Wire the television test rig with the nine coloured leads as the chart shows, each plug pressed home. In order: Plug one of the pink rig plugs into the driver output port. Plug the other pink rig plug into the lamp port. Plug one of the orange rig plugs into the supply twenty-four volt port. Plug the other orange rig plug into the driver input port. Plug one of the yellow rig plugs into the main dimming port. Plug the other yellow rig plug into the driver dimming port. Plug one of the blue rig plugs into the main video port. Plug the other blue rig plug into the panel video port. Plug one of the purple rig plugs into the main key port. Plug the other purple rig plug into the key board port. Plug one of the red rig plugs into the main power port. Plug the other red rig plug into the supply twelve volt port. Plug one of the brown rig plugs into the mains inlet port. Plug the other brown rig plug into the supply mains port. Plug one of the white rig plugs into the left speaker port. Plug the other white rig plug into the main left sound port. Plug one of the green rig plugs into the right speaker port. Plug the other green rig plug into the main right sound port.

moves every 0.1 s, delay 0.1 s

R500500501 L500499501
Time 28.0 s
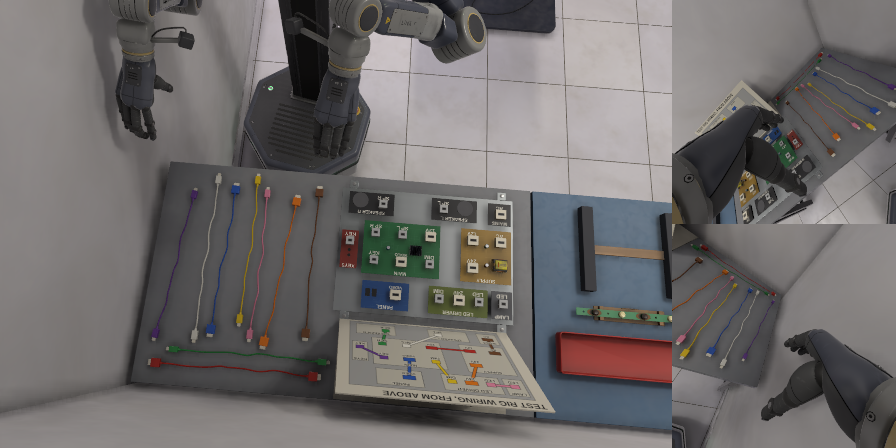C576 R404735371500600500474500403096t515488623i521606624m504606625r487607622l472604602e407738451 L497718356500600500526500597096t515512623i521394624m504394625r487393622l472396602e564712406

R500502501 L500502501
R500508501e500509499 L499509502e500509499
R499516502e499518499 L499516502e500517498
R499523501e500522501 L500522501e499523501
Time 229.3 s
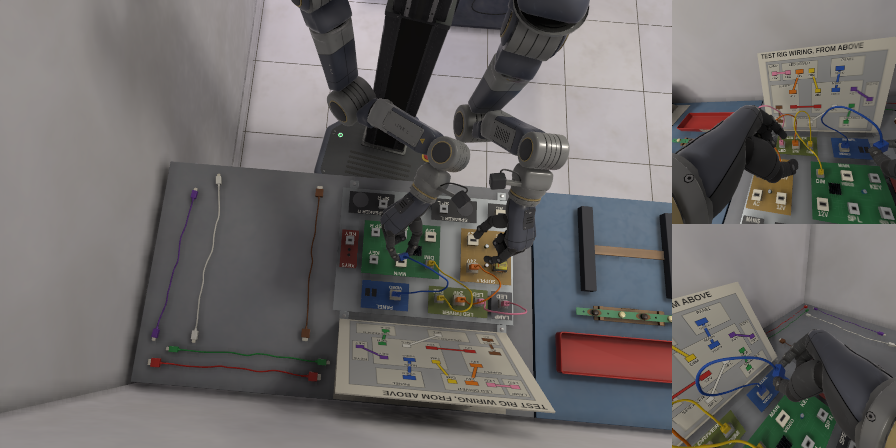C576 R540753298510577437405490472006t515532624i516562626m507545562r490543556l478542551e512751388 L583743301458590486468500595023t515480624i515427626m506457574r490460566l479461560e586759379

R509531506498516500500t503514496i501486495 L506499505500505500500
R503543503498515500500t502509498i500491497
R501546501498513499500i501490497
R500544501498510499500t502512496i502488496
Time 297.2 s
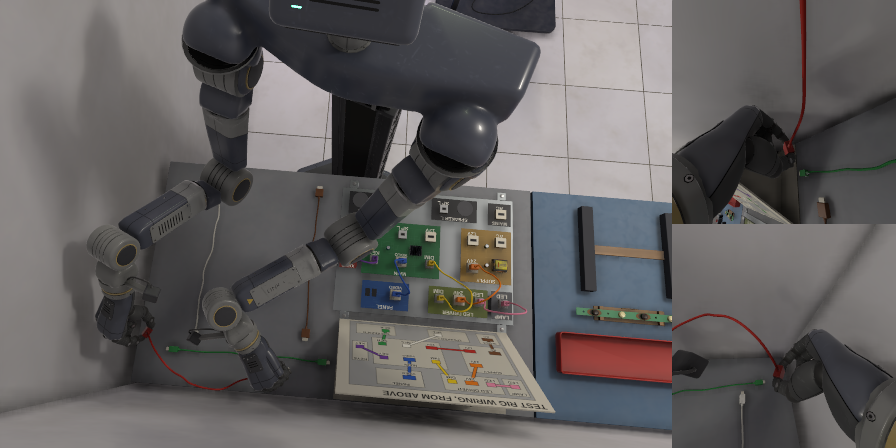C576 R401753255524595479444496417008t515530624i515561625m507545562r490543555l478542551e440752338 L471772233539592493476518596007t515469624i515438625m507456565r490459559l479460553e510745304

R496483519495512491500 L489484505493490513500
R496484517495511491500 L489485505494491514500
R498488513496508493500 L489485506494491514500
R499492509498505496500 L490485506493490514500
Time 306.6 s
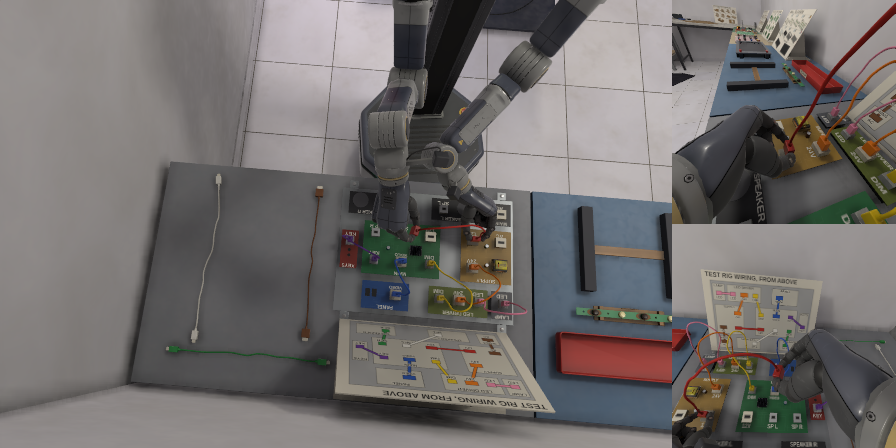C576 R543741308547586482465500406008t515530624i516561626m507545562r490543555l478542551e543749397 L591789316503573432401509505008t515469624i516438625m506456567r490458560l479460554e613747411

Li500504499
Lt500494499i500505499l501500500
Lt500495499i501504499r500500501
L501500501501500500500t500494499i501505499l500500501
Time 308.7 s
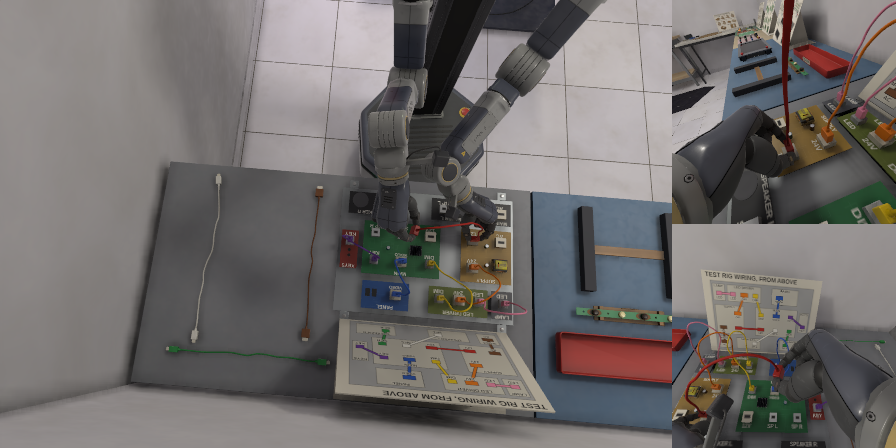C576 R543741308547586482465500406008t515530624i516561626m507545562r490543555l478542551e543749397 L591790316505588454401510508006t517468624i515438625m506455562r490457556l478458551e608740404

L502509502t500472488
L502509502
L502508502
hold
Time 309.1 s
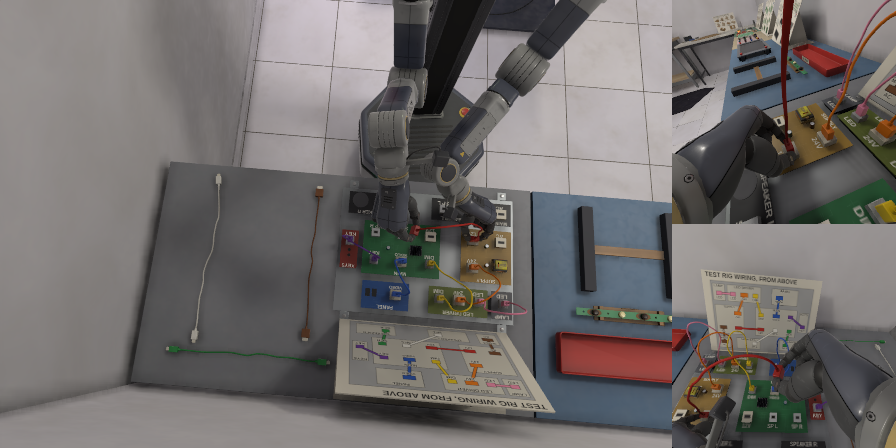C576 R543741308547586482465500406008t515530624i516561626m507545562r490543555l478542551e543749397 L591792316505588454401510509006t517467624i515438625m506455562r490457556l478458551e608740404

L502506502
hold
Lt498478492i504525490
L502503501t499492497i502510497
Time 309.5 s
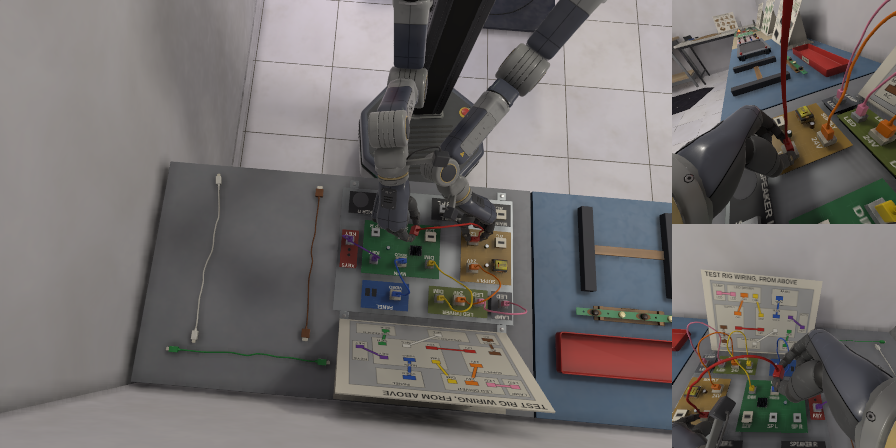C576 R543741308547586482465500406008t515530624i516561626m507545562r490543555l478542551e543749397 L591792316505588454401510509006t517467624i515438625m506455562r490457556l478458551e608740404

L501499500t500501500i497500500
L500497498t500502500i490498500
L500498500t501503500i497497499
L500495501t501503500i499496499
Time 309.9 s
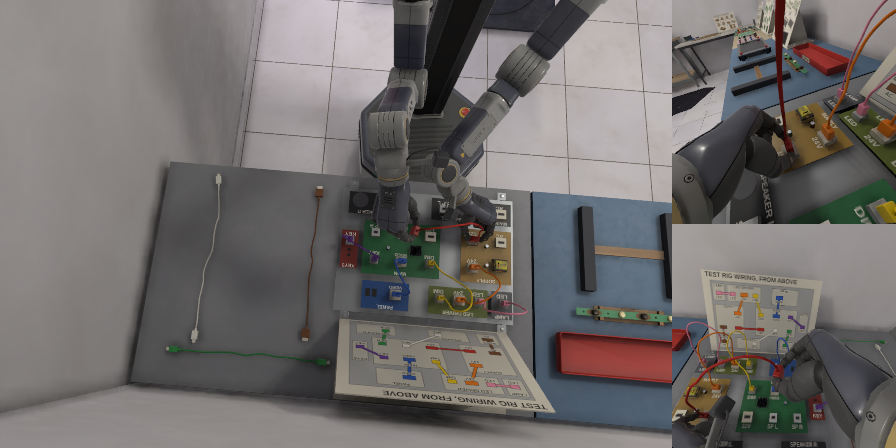C576 R543741308547586482465500406008t515530624i516561626m507545562r490543555l478542551e543749397 L591792316505589455401510509009t517469624i517436626m506455562r490457556l478458551e608739403

L501490501t499509500i498491499m500501505r500500503l500500502
L501480501i498493500m500502507r500502506l501502505
L501470501500501500500t498506500i499496500m500502507r500501503l501503505
Rt502510497 L501460501502503499500m500500506r500502505l501502504
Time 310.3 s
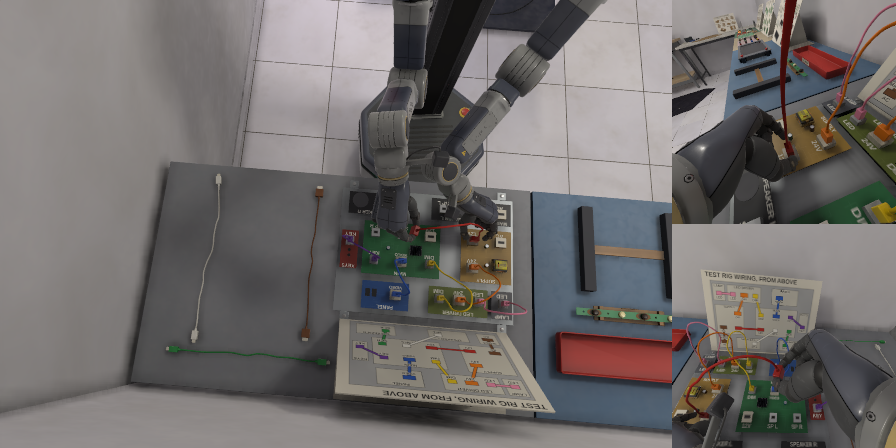C576 R543741308547586482465500406008t515530624i516561626m507545562r490543555l478542551e543749397 L591787316505589454401510509020t517477624i515428625m506456567r490457559l478459553e608740404

L501454500505506497500m500500505r500501504l500500503
L501450500507509496500m500500502r500502503l500500502
L501449500508511495500m500500502r500500502l500500502
L503452500508512494500r500500502
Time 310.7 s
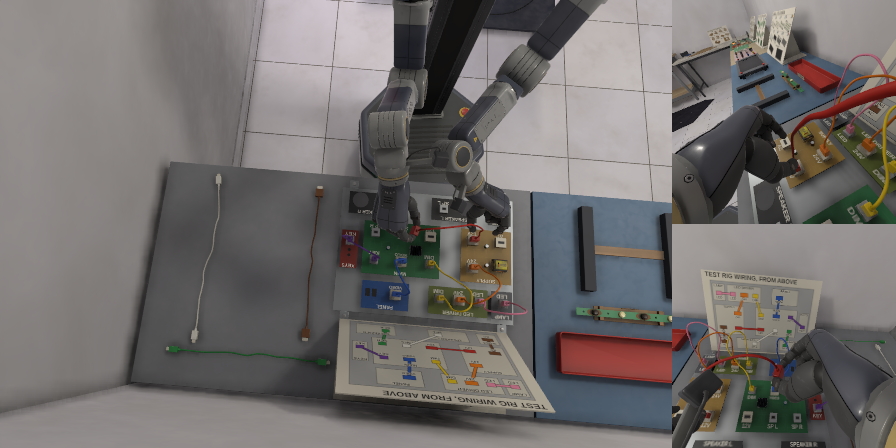C576 R543741308547586482465500406008t516530624i516561626m507545562r490543555l478542551e543749397 L591768316504592460403513519022t515479624i515427625m506457573r490460564l479460558e608740403

L507458502508512494500
R503500502499502500500 L517470505509512495500
R506500504499505500500 L526483508509513494500
R510501506499510499500 L532492511509513494500
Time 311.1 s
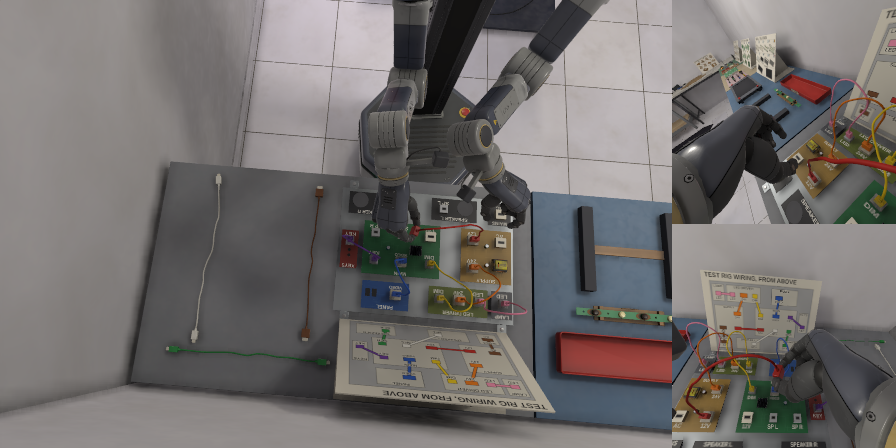C576 R543741308547586481463500407008t516530624i516561626m507545562r490543555l478542551e543750398 L594750317505596472409516538022t515479624i515427625m506457574r490460566l479460559e609738400

R512501507498515499500 L534496512510513494500e516514507
R513502508497516499500 L535498512510514494500
R514502508497517499500 L535498511510514494500
R514502508497517499500 L534498511510513493500
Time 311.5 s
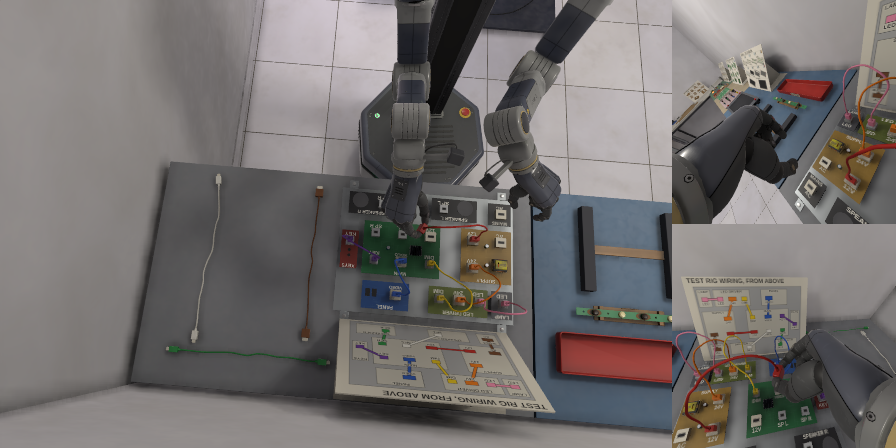C576 R547742310544585470446498416008t516530624i516561626m507545562r490543555l478542551e546753405 L609748322509598485421516559022t515479624i515427625m506457574r490460566l479460559e617744403

R514503508497517499500 L534498512510513493500
R514503508497517498500 L534498512509514494500
R515502508497517498500 L534498512510514494500
R515502508497517499500 L534498512510513494500
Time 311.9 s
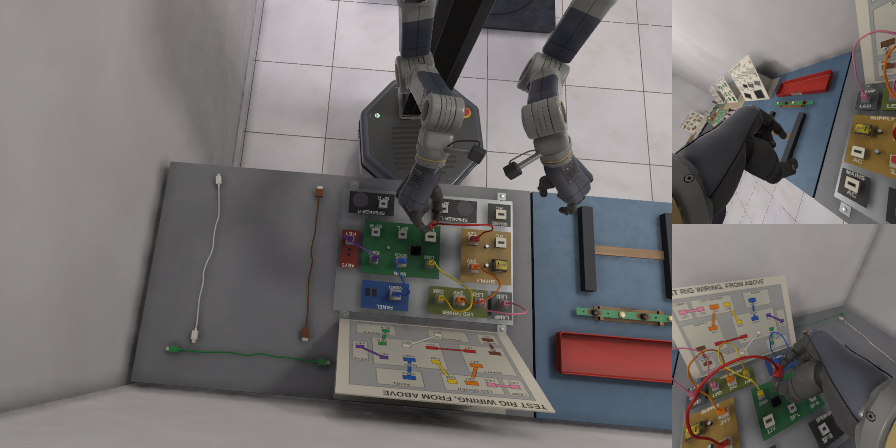C576 R553743313536582455426496433008t516530624i516561626m507545562r490543555l478542551e549756412 L624747328517599497437513576022t515479624i515427625m506457574r490460566l479460559e624748405

R514503508497517499500 L533498512510513494500
R514503508498517498500 L533498511510513494500
R514503507498517498500 L531498511509513494500
R513505507497517499500 L524498509507510495500
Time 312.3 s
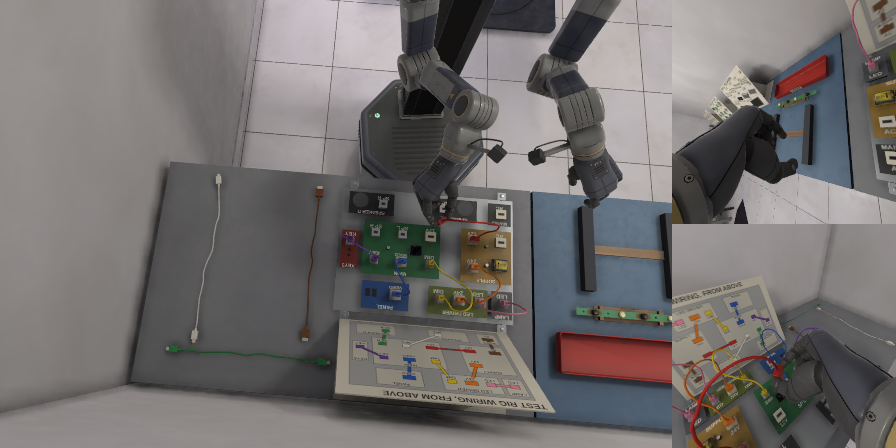C576 R559744316524579444411495455008t516530624i516561626m507545562r490543555l478542551e552756414 L639746333526596508454505589022t515479624i515427625m506457574r490460566l479460559e631751407

R513509506497517499500 L516498507505507497500
R509521505497516499500 L508499504
R505534503497515499500
R503543502498515498500 L499500501500500499500
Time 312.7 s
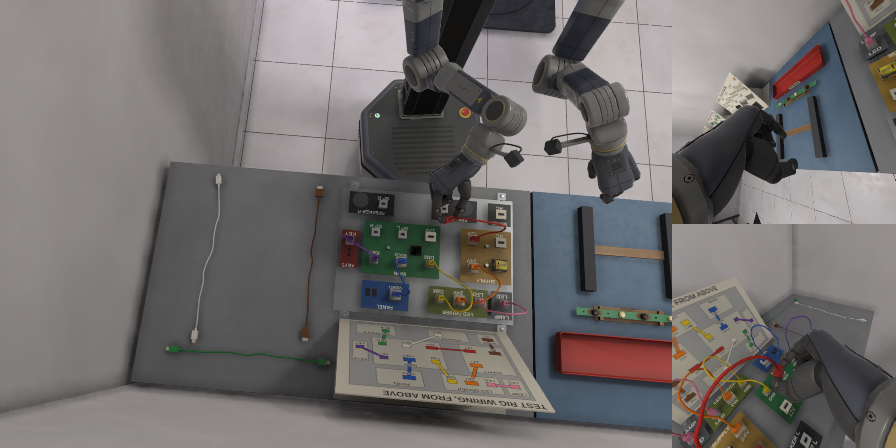C576 R564749318509576436402495480008t516530624i516561626m507545562r490543555l478542551e556755415 L647745336531594512465500594022t515479624i515427625m506457574r490460566l479460559e634751407

R502547502498515498500
R501547501498513498500
R500544501498510499500
R500538501499506499500
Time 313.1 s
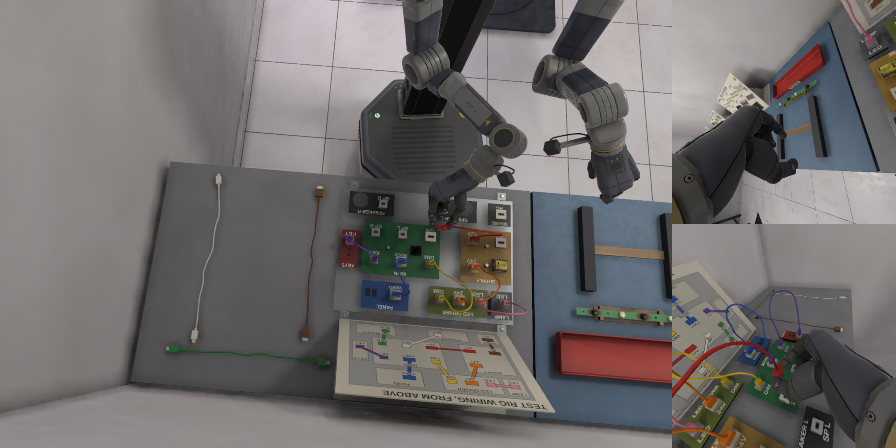C576 R564770318496574432400497502008t516530624i516561626m507545562r490543555l478542551e556756417 L647746336532594512465500594022t515479624i515427625m506457574r490460566l479460559e634752407

R500532501500503499500
R500523502
R500515501
R500507501
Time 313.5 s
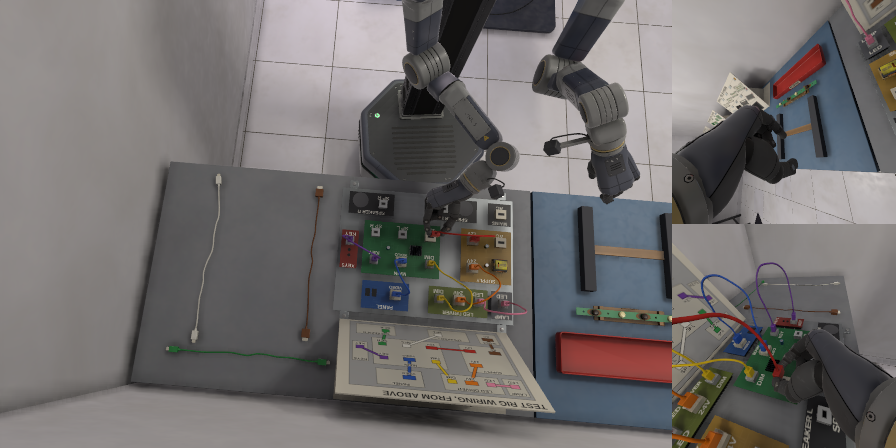C576 R564784318493573432400498508008t516530624i516561626m507545562r490543555l478542551e556756417 L647746336532594512465500594022t515479624i515427625m506457574r490460566l479460559e634752407

hold
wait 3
R499500501
Rt500510498 L499499501
R499499500
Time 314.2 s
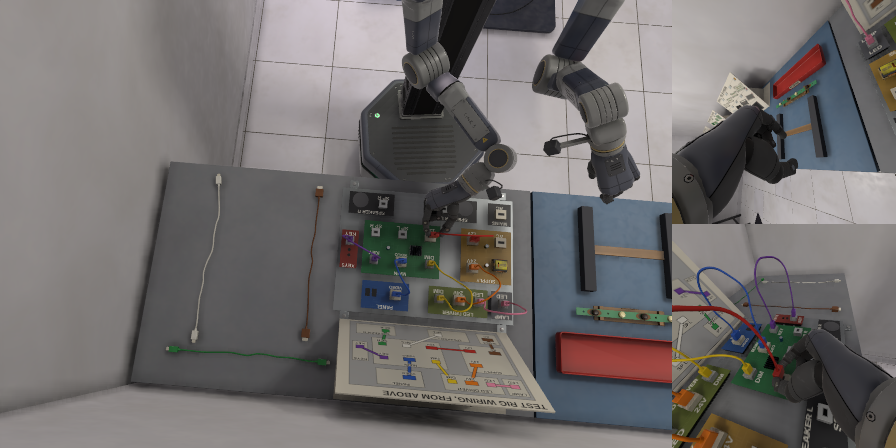C576 R564786318493573432400498508008t516530624i516561626m507545562r490543555l478542551e556756417 L647746336532594512465500594022t515479624i515427625m506457574r490460566l479460559e634752407

hold
hold
hold
R498502502
R497505503499499501500
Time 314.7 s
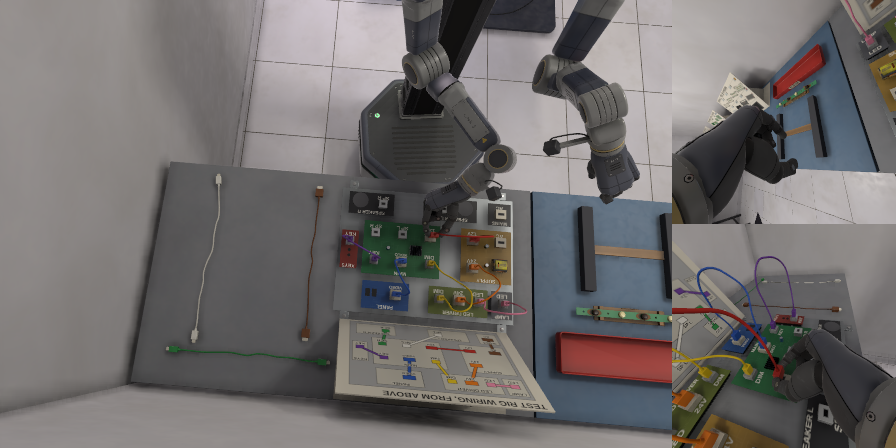C576 R564786318493573432400498508008t515530624i516561626m507545562r490543555l478542551e556756417 L647746336532594512465500594022t515479624i515427625m506457574r490460566l479460559e634751407

R498506502
R500505501
R502503501
R503501501
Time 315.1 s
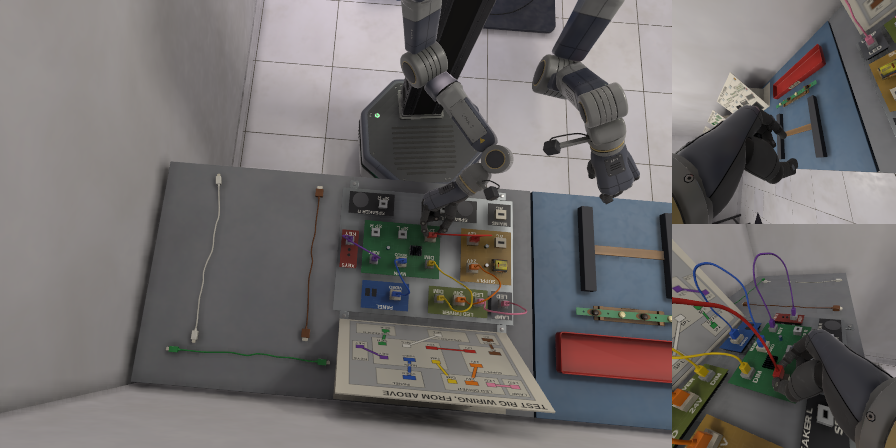C576 R563789318493573432400497507008t515530624i516561626m507545562r490543555l478542551e555757418 L647745336532594512465500594022t515479624i515427625m506457574r490460566l479460559e634751407

R503501501
hold
R499501501
R497502501
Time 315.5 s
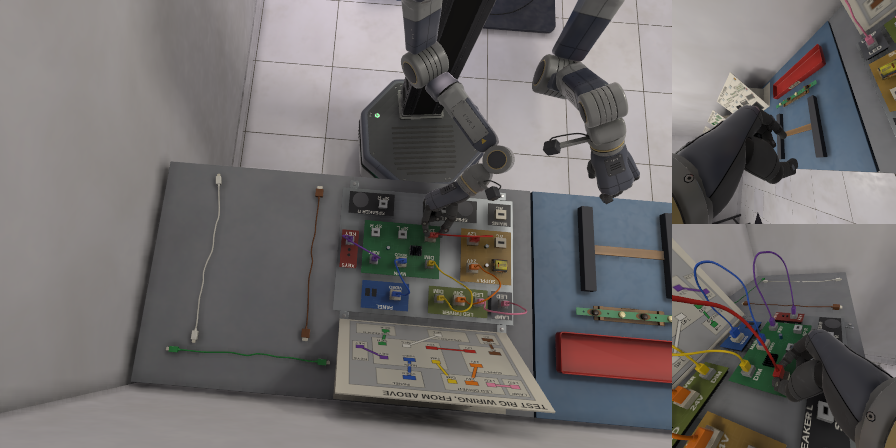C576 R564789318493573432400497507008t515530624i516561626m507545562r490543555l478542551e555756417 L647745336532594512465500594022t515479624i515427625m506457574r490460566l479460559e634751407

hold
hold
hold
R500501500506499500500t500513496i502487496m500500501r500500501
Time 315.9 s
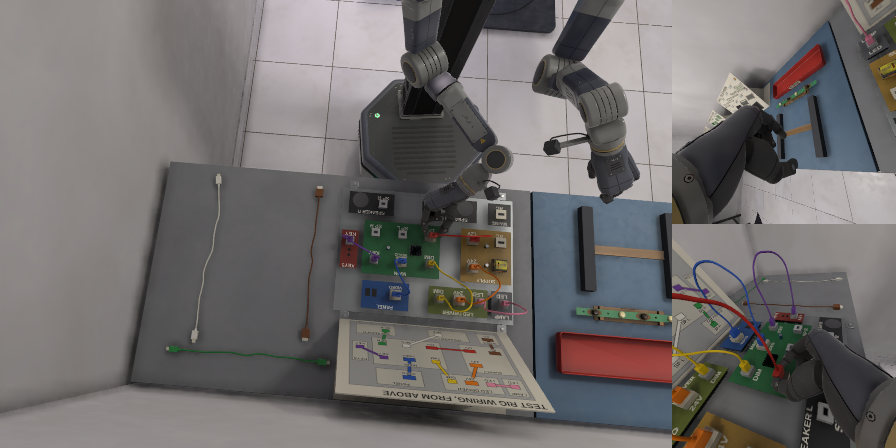C576 R564789318493572431400497507008t516530624i516561626m507545562r490543555l478542551e555757418 L647746336532594512465500594022t515479624i515427625m506457574r490460566l479460559e634751407

R500501500511499500500t501522492i503478491m500499502l501499501
R499502500512499500500t502529488i505470486m500500501
R500503500513498500500t502529488
R500503500513498500500t502529488i506469486
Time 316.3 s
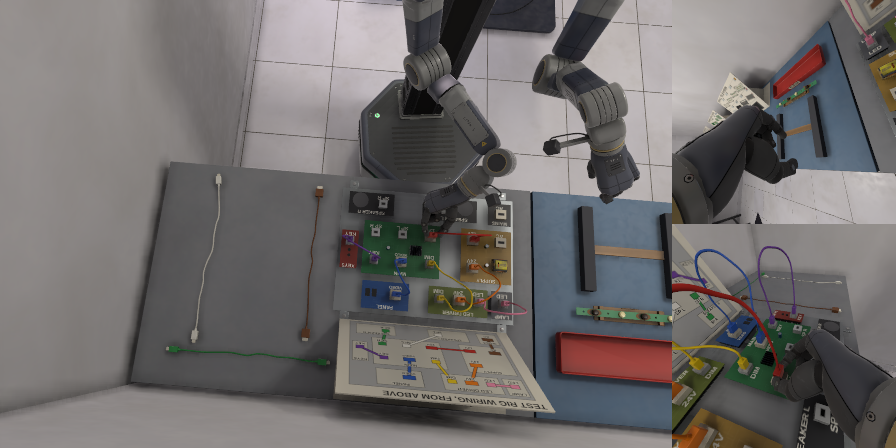C576 R564789318494580441400496505006t516531624i515561625m507545564r490543557l478541551e557755415 L647745336532594512465500594022t515479624i515427625m506457574r490460566l479460559e634751407

R500504501512499500500m500500499r500500499
R500504501508500500500t501528488l500501499
hold
R500504502502500499500
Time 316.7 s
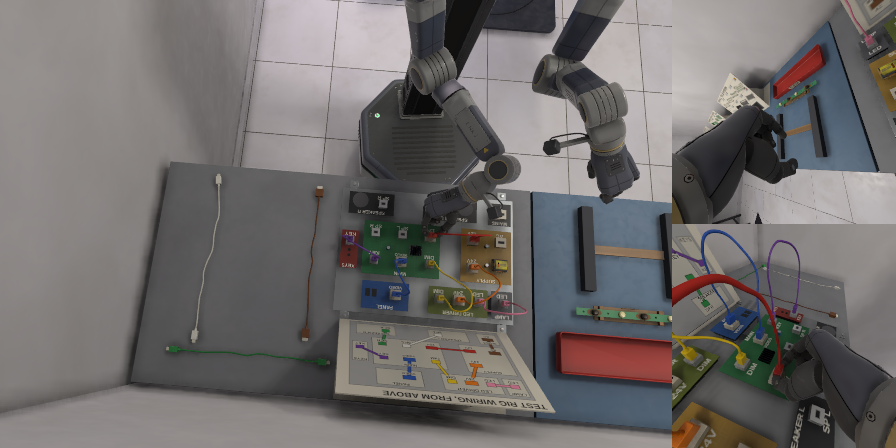C576 R564790318494588453400495503006t518533624i516562626m507545563r490543556l478541551e559753411 L647745336532594512465500594022t515479624i515427625m506457574r490460566l479460559e634751407

hold
hold
R500505502501498502500t499527489i506468485
R501506502501496504500
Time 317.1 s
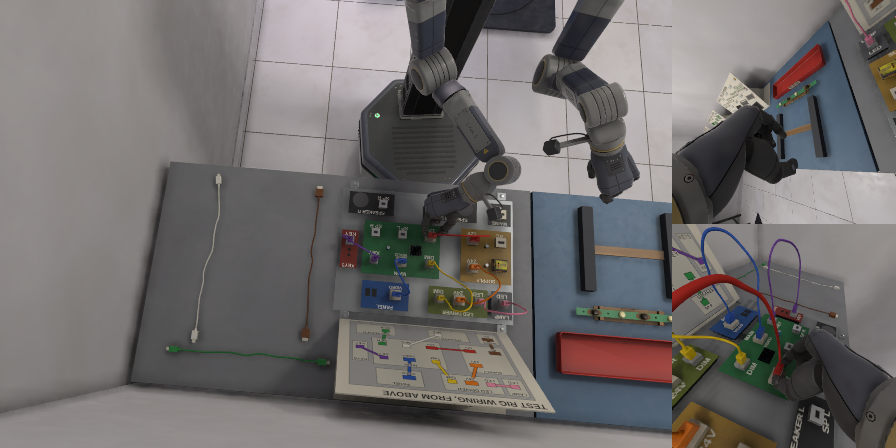C576 R564790318494588454400495503006t518533623i516562626m507545563r490543556l478542551e559753411 L647746336532594512465500594022t515479624i515427625m506457574r490460566l479460559e634751407

R501507503502496505500
R501509502502496504500
R501510502
R500507501
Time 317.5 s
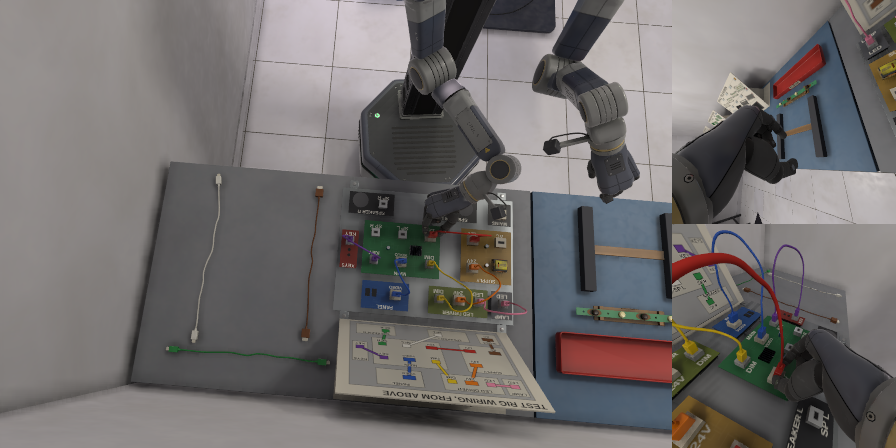C576 R564791318491588454401489497006t517533623i515562626m507545563r490543556l478542551e559754411 L647745336532594512465500594022t515479624i515427625m506457574r490460566l479460559e634751407

R500508501
R500509501
Rt498526489
hold
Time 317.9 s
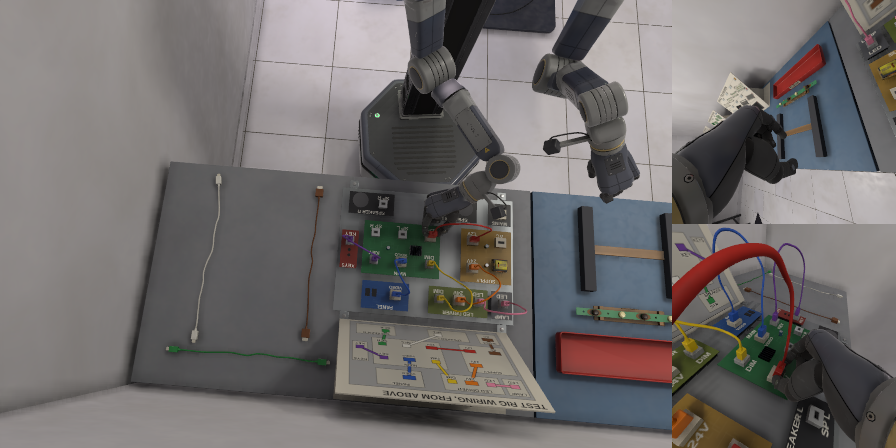C576 R564791319491588454401488497005t517533623i515562626m507545563r490543556l478542551e559754412 L647745336532594512465500594022t515479624i515427625m506457574r490460566l479460559e634751407

hold
R500509500
hold
R499510500t501527489
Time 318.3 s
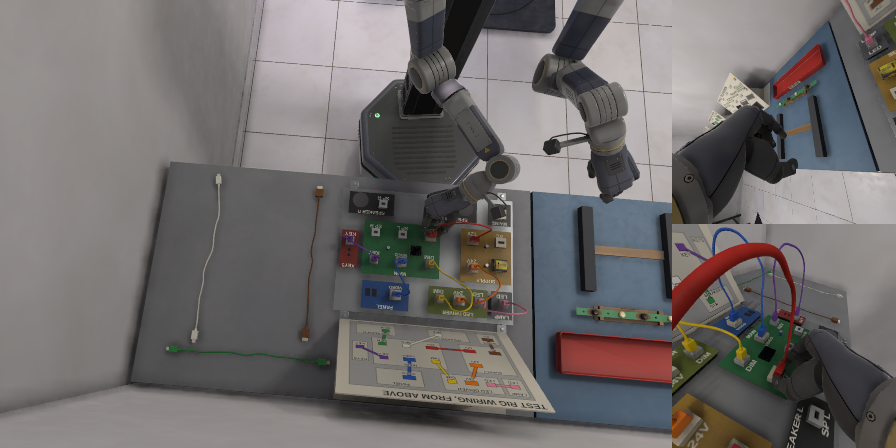C576 R564791319491588453401488497005t517533623i515562626m507545563r490543556l478542551e559754411 L647745336532594512465500594022t515479624i515427625m506457574r490460566l479460559e634751407

R499511499
hold
R500508500501500499500
hold
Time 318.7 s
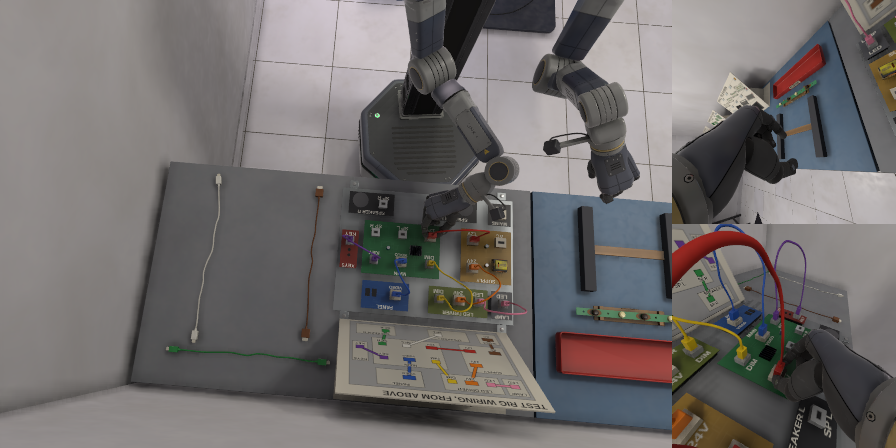C576 R564792318491588454401488497005t518533623i515562626m507545563r490543556l478542551e559753411 L647745336532594512465500594022t515479624i515427625m506457574r490460566l479460559e634751407

R500508500501499499500
hold
hold
hold
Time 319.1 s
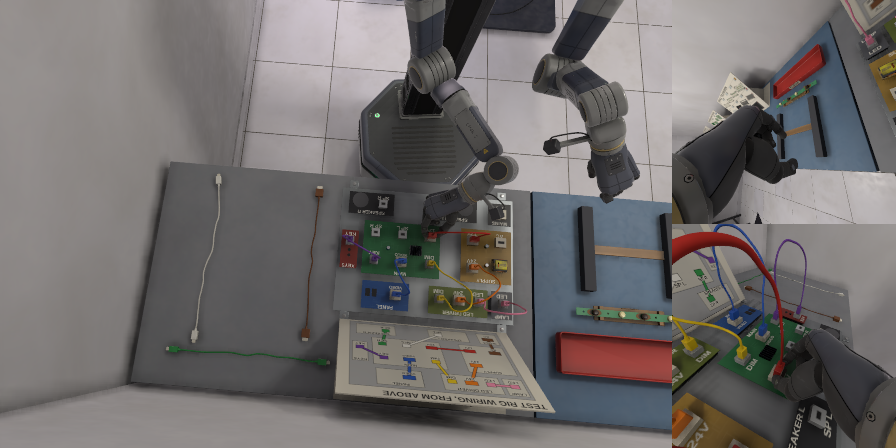C576 R564792318492588454401489497005t518533623i515562626m507545563r490543556l478542551e558754411 L647745336532594512465500594022t515479624i515427625m506457574r490460566l479460559e634751407

hold
hold
hold
R500504501t500516495i503481494
R499500501t500501500i500498500 L500500499
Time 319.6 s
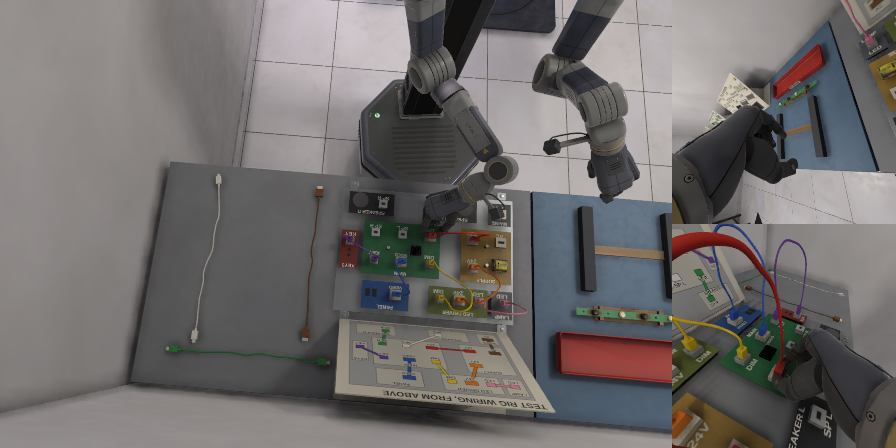C576 R564793318492588454401489497005t518533623i515562626m507545563r490543556l478542551e558754411 L647745336532594512465500594022t515479624i515427625m506457574r490460566l479460559e634751407

Rt500499500i500501500 L500500495500503500500
R500500501t500498500i500502500 L501500490499507499500
R500496501t500497499i500503499 L503500483499512498500
R500490501t499493500i500507499m500500502r500499502l500499501 L505500477499516497500
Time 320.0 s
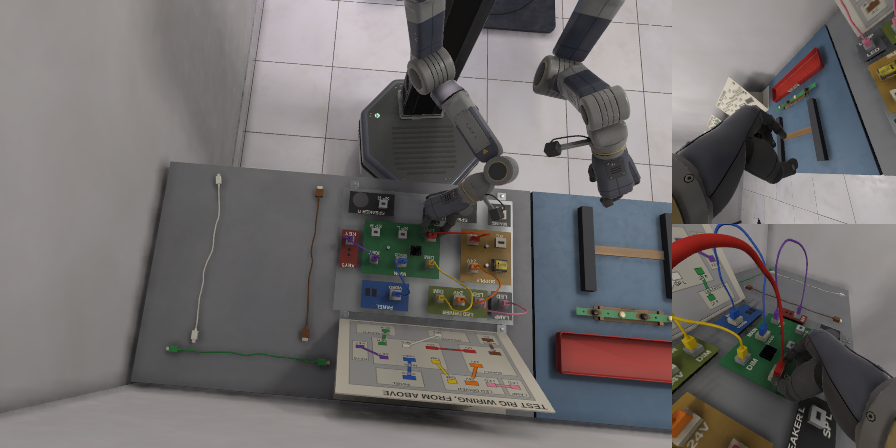C576 R564792318492589455401490496009t518531624i515565626m507545563r490543556l478542551e558754412 L647746333533594510470500595022t515479624i515427625m506457574r490460566l479460559e634751407

R500478501t498490500i500509499m500499505r500498504l500499503 L506501473499518497500
R500467501501499500500t498493501i500506500m500499506r500499503l501498506 L505501472499518497500
R499457501502495501500m499500506r500499506l501499504 L505501471499518498500
R499450501504491503500m499500506r500499505 L506501471498519498500
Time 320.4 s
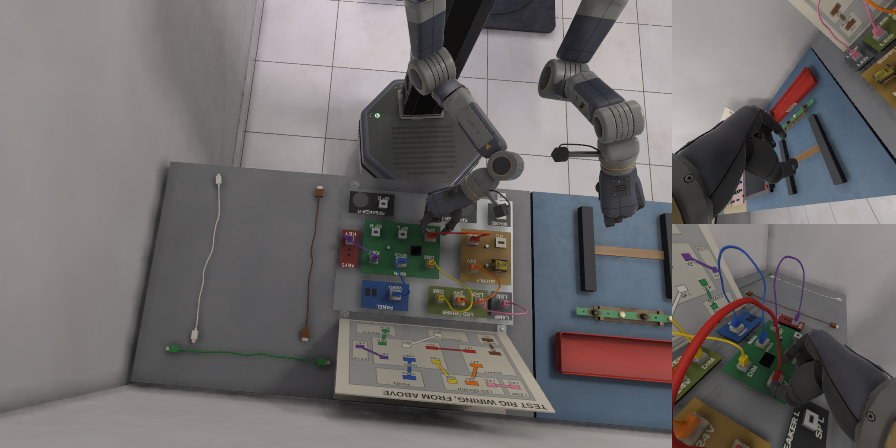C576 R564783318493589455401490496021t516522624i515573625m507544567r490541559l478541554e559753411 L650746321539592501495501600022t515479624i515427625m506457574r490460566l479460559e637750403

R499448501505489504500m500500505r500499505l500500502 L506501472498519497500
R499448500506487503500t499500500m500500502r500500502 L505501472498518497500
R499448500506486503500m500500502r500500502 L505501471498518497500
R499451500506486504500l500500502 L506501471499519497500
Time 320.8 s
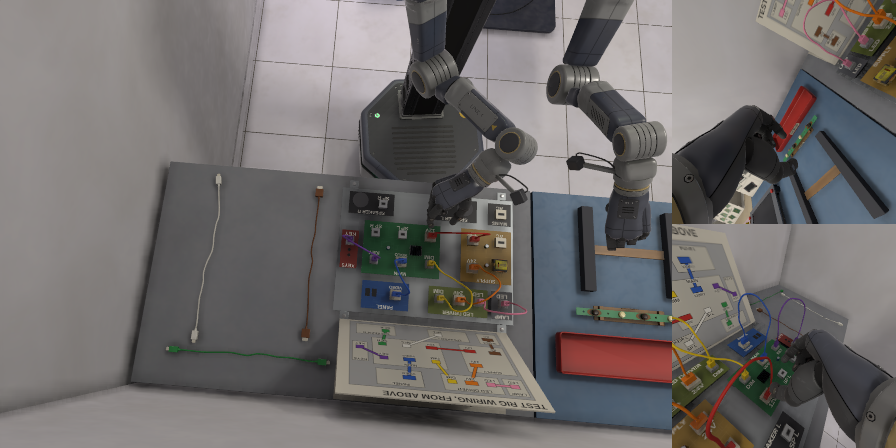C576 R564761318496592461403487478022t516521624i515573626m506544573r490540565l478540557e560752408 L653747307541590488523502597022t515479624i515427625m506457574r490460566l479460559e641747399

R498463499507486505500 L506501472499519497500
R496476499507485505500 L506501472498519497500
R494489499507484504500l501499501 L506501472498519497500
R493498498507484504500 L505500474499517498500
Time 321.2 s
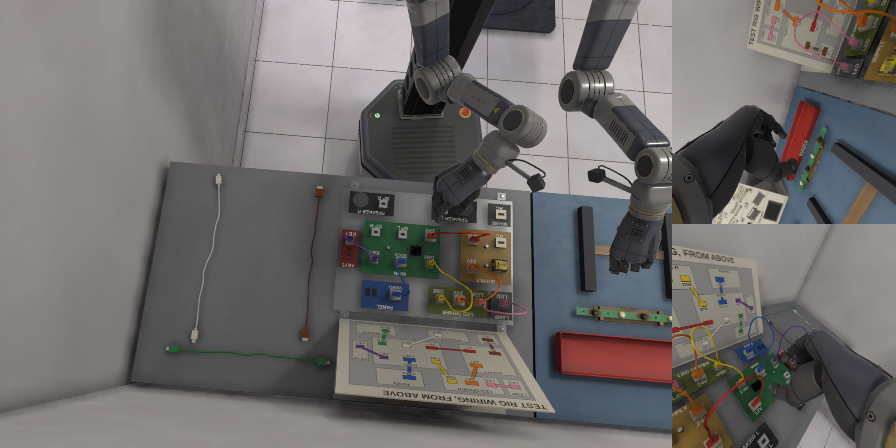C576 R563744318498595470412484456022t515521624i515574626m506544574r490540566l478540559e561748402 L656748294540588475550501587022t515479624i515427625m506457574r490460566l479460559e645742392

R492502498507484504500 L504500480499513498500
R492502499507484504500 L503500487499509499500
R493502499507484504500 L501500495499505500500
R493501499507484504500 L500499500
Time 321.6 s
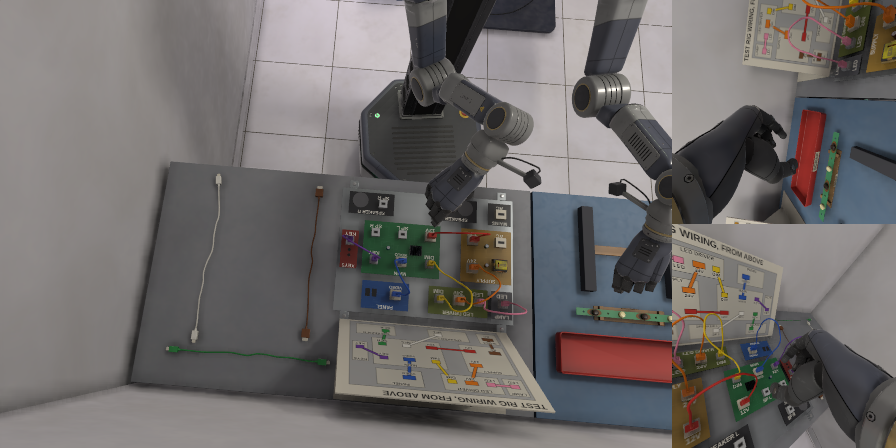C576 R560745317498598480427485434022t515521624i515574626m506544574r490540566l479539560e558749401 L658748284537587467567500575022t515479624i515427625m506457574r490460566l479460559e649736387

R493501499508483504500
R493502498508483504500
R493502498507484504500
R493502498507484504500
